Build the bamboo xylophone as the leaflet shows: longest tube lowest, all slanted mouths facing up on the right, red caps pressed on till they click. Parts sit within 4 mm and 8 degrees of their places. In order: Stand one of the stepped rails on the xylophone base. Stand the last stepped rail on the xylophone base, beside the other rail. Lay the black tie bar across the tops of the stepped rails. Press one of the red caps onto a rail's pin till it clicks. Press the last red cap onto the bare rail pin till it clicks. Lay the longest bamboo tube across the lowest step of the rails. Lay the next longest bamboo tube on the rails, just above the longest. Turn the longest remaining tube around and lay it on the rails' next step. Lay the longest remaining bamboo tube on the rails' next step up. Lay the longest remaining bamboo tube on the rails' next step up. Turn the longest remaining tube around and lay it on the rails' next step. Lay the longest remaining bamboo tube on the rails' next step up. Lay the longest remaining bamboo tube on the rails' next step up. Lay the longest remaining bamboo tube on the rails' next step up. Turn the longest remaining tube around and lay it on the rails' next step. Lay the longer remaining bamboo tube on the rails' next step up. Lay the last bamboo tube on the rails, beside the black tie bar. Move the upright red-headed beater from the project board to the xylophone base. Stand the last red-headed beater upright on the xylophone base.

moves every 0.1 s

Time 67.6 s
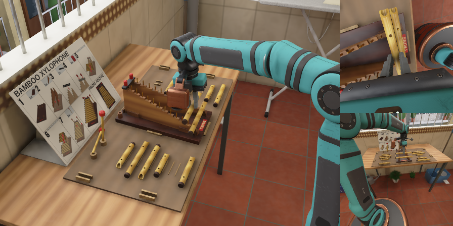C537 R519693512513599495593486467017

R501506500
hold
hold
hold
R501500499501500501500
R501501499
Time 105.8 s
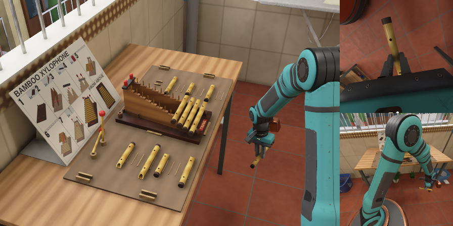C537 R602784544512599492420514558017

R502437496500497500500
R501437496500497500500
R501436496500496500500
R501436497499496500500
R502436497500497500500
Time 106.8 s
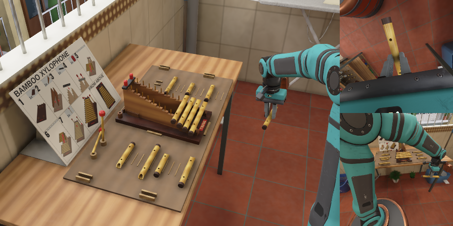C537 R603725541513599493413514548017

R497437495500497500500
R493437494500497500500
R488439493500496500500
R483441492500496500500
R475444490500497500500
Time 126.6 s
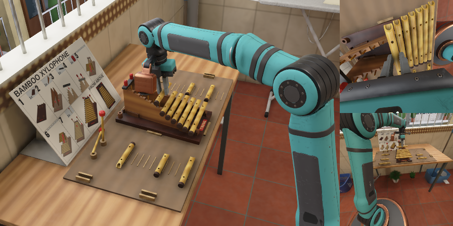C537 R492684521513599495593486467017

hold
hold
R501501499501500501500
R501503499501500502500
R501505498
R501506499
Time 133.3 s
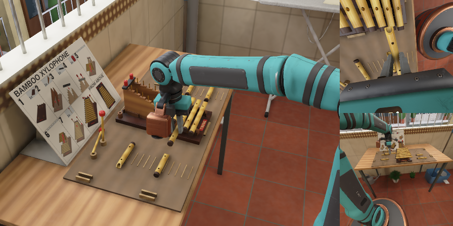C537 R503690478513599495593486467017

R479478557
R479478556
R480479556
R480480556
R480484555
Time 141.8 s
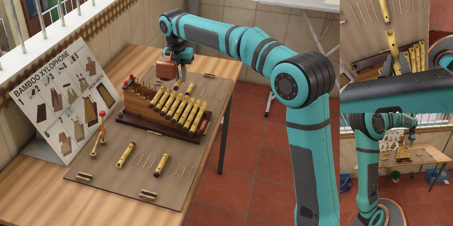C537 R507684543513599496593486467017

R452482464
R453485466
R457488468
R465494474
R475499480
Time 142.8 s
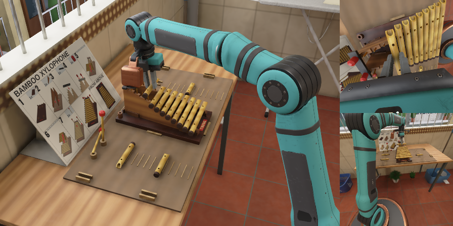C537 R481681525513599495593486467017

hold
R502501499500500499500
R502503499
R501505499500500499500
R501506499
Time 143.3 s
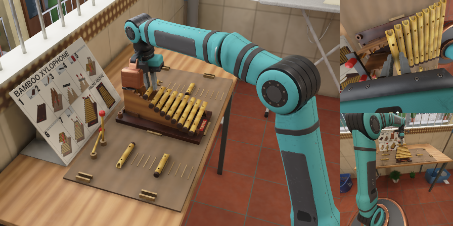C537 R481682525514599495593485467017

R501507499
R501508499
R501508499
R500507499
R501505499
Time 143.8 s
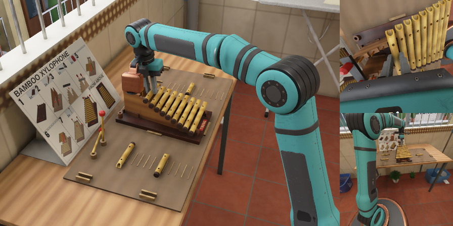C537 R481687525514599495593485467017

hold
R501500499
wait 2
R501499499500500500510
R501499499500500500508
hold
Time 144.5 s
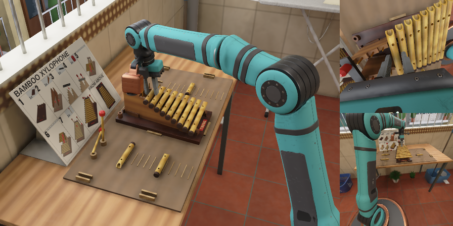C537 R481687525514599495593485467027

hold
R501494499
R500485498
R499476493
R496470484
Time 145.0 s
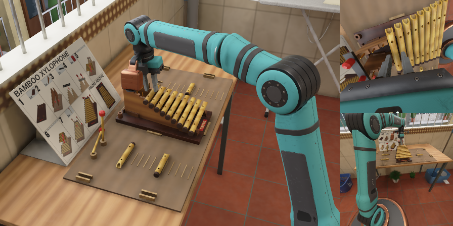C537 R481682524514599495593485467025

R491475470501500501500
R486488455501500503500
R482503446502500506507
R480514444503500510500
R480521444504500512500
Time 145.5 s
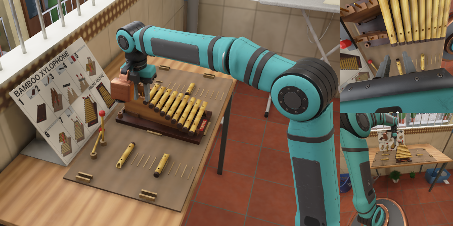C537 R473681503506600499594494467032

R480524444504500513500
R480526445503500513500
R480528446503500513500
R482530450502500510500
R485531455
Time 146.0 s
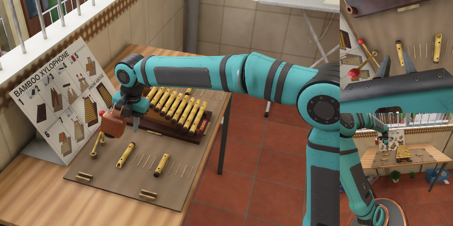C537 R463695478489599505593512467032

R489530466500500503500
R494525478
R498518489500500501500
R500511495
R500506498
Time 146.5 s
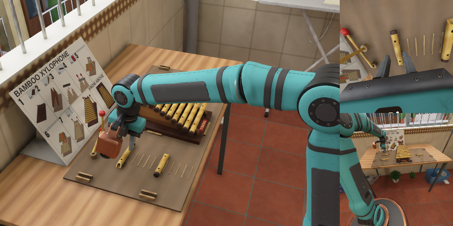C537 R460705471487599505593514466032

hold
hold
hold
R501506499
R501514499
R500519499
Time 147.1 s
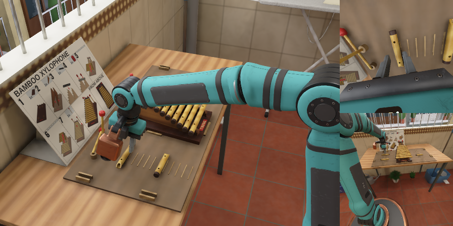C537 R460708470487599505593514467032

R500518499
R501513499
R501508499
hold
hold
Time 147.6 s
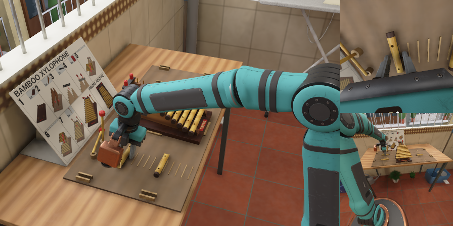C537 R460714470487599505593514467032

hold
R501499499500500500468
hold
hold
hold
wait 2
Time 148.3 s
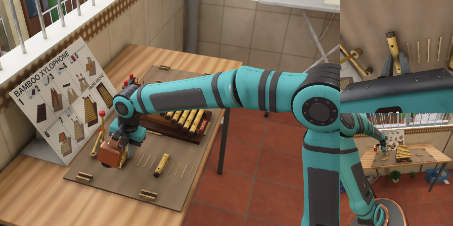C537 R460714470487599505593514467017

R501490499
R501480500
R502466504
R502458508
R503459512500505500500
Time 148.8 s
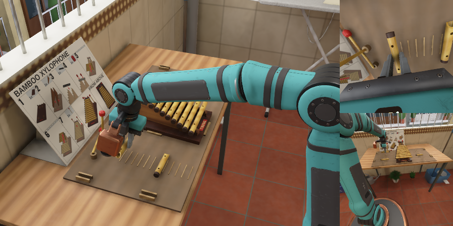C537 R461702472487599504593514466017

R504465514500511500500
R505472517500522500500
R506474519501532500500
R506476521501542500500
R507478523501549500500
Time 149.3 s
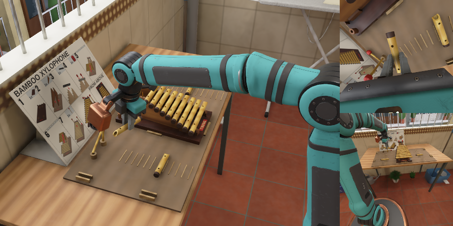C537 R463689481491599510567514427017

R507480525500553500500
R508481525500555500500
R509483525501555500500
R509484526501555500500
R509485527501555500500
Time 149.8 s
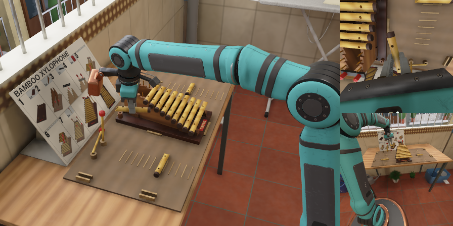C537 R467681494502599513484513402017

R509486527501555500500
R508487526501555499500
R508486525500555499500
R508487525500555500500
R508487525500555500500
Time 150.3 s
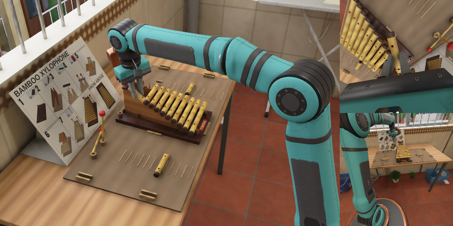C537 R471676507512599506413513453017

R508488526501554500500
R508489526500552499500
R508491527500545499500
R507494527500537500500
R507499528500525500500
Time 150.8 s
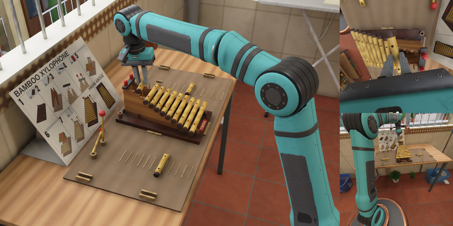C537 R474672520513599496404514525017

R507505526500515500500
R505511519
R504515511
R502512504
R501508501501500500500
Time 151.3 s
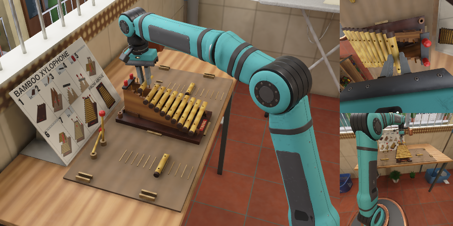C537 R476678527513599495407514533017

hold
R501500499
R501499499
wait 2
R501500498
R501502498
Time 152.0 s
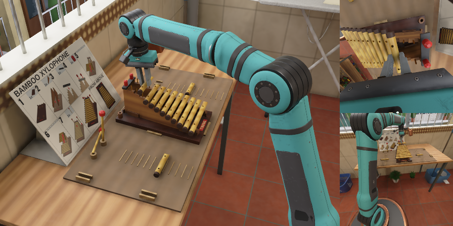C537 R476679527513599496407514533017

R501504499
R501506499
R501507499
R501508499
R500508499
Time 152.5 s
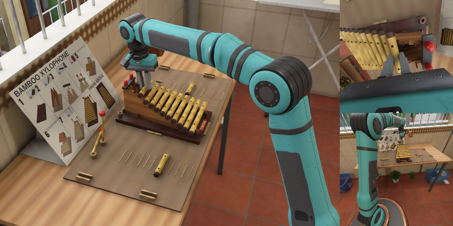C537 R476683527513599496407514533017

R500507499
R501505499
R501503499
hold
hold
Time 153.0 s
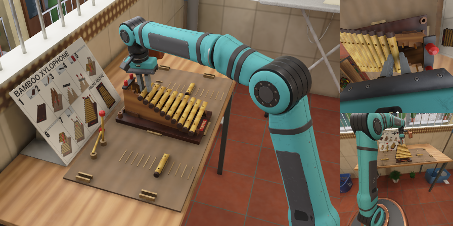C537 R476685527513599496407514533017

hold
R501498499500500500510
R501498499500500500508
hold
hold
R501497499
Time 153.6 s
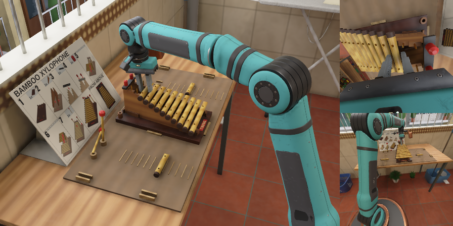C537 R476685527513599495407514533025

R501490498
R502483495
R504477485
R507477473
R510486458
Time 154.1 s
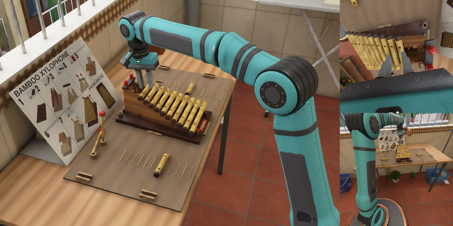C537 R477678520513599496407514533025

R513498447500500500507
R514509441
R514514440
R513518441
R514518442
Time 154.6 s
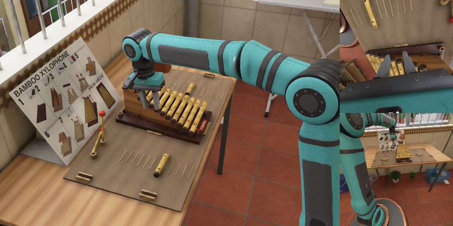C537 R483684493513599496407514533032

R514519441
R514519442
R514521442
R513523444
R512526450
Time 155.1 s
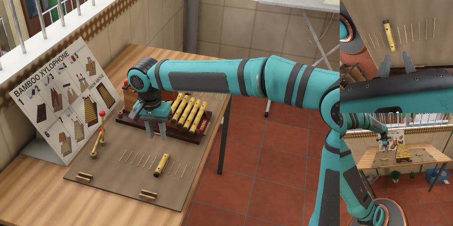C537 R488693469513599496407514533032

R510527458
R507524472
R504519483
R502513493
R501509497
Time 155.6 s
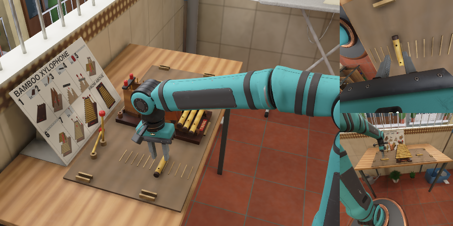C537 R490704456513599496407514533032

hold
hold
R501499500
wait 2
R501506499
R500514499
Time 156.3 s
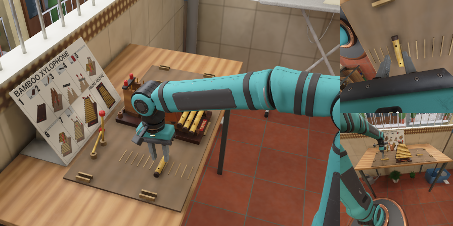C537 R490706457513599495407514533032

R500519499
R500518499
R501512499
R501507499
R501503499
